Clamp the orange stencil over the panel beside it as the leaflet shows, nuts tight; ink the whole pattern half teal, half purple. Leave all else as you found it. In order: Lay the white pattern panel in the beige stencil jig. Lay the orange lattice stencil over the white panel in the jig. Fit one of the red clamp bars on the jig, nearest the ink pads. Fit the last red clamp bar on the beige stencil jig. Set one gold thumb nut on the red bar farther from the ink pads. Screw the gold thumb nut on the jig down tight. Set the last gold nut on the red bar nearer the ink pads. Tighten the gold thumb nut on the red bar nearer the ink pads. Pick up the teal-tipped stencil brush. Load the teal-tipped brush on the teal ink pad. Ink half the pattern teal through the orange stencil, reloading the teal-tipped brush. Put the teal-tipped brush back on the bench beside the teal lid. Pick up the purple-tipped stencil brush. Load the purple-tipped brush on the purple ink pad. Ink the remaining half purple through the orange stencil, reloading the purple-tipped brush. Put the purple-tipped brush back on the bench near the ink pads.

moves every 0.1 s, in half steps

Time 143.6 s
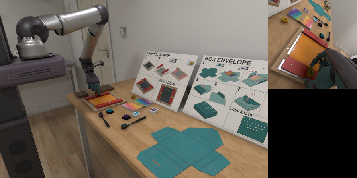C518 R433592524500600500545500411023t516521624i517573625m506544568r490541561l479540554e456477501

R499498498500482500500m500500506r500500502l500499503
R499498498500458500500r500500502l500500502
R499498498500422500500r500500502l500500502
R500498498500392500500m500500501r500500502e474470514
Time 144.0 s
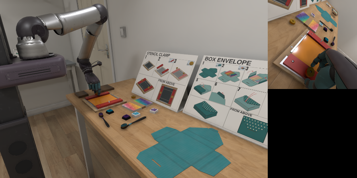C518 R432592524500600500564500423022t515521624i515572625m506544574r490541563l479539558e454475503

R500498498500372498500r500500502
R499498498500366498500
R499498498500364500500r500499501
R499498498500364500500r500499501e493458488
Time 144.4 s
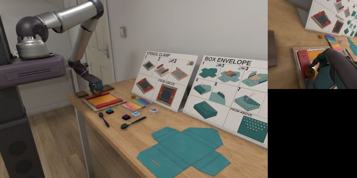C518 R433592524500600500598500481022t515521624i515572625m506544574r490541565l478539559e450468504

R499498498500364500500
R499498498502364500500
R499498498502364500500e534468455
R499498498502364500500
